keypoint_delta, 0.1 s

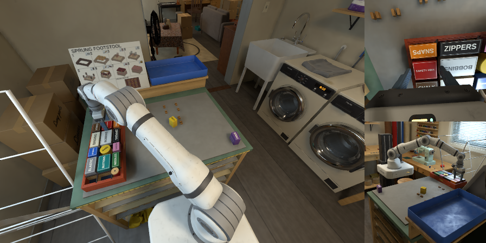R -443 621 563, -1 100 0, 28 0 -96, 74. Base. Camera 715, 0 73 68, 100 0 0

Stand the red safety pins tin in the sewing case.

R500500500499499505502499495 B500500500
